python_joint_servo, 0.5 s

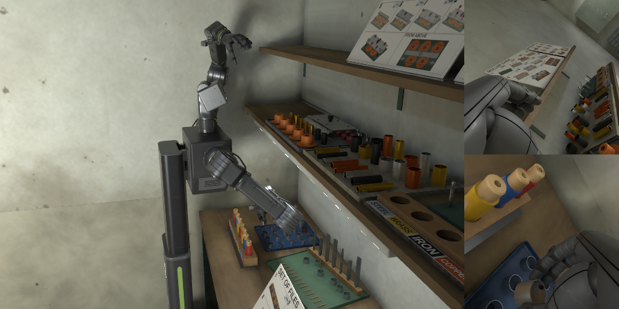R joints 49 32 -94 121 35 -53 -1, 317 32 915, 22 -4 -98, -4 100 -5, 21, tips 13 19 105, 20 53 105, 6 53 106, -8 35 48, -18 34 43. L joints 157 21 -63 81 124 -65 25, 180 -83 1701, 30 -53 -80, -18 79 -59, 81, tips 13 10 103, 18 -89 104, 3 -90 105, -11 -90 102, -24 -88 86. Torso joints 850. Base. Camera -227 -1563 1816, 23 92 -32, 97 -25 -2
right.servo_j([0.862, 0.554, -1.633, 2.112, 0.616, -0.925, -0.013])
right.gripper.move(0.021)
right.move_thumb(0.013, 0.019, 0.105)
right.move_index(0.020, 0.053, 0.105)
right.move_middle(0.006, 0.053, 0.106)
right.move_ring(-0.008, 0.035, 0.048)
right.move_little(-0.018, 0.034, 0.043)
left.servo_j([2.734, 0.369, -1.092, 1.409, 2.170, -1.130, 0.432])
left.gripper.move(0.081)
left.move_thumb(0.013, 0.010, 0.103)
left.move_index(0.018, -0.089, 0.104)
left.move_middle(0.003, -0.090, 0.105)
left.move_ring(-0.011, -0.090, 0.102)
left.move_little(-0.024, -0.088, 0.086)
torso.move(0.850)
base.move(0.000, 0.000, 0.000)

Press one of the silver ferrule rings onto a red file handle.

right.servo_j([0.836, 0.213, -1.682, 2.054, 0.583, -0.993, -0.052])
right.gripper.move(0.006)
right.move_thumb(0.014, 0.030, 0.102)
right.move_index(0.019, 0.048, 0.104)
right.move_middle(0.005, 0.048, 0.104)
right.move_little(-0.018, 0.035, 0.043)
left.servo_j([2.734, 0.370, -1.092, 1.409, 2.170, -1.129, 0.432])
